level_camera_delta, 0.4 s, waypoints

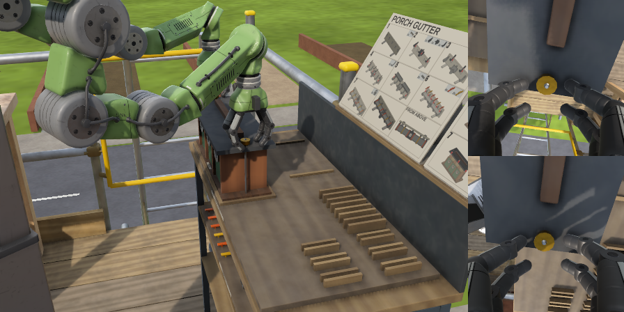R 27 491 1120, -1 100 0, 92 0 39, 45, tips 18 -31 146, 18 30 147, -18 28 146, -18 -28 146. L -83 492 1537, 0 100 1, -93 0 -38, 45, tips 19 31 146, 18 -30 147, -18 -28 146, -18 28 146. Base. Camera 685, -1 43 90, 100 2 0

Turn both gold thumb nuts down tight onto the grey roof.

R505485501500500500499t500501500i500501500m500502500r500498500 L495484499500500500499t500500500i500500500m500498500r500502500 B500500500
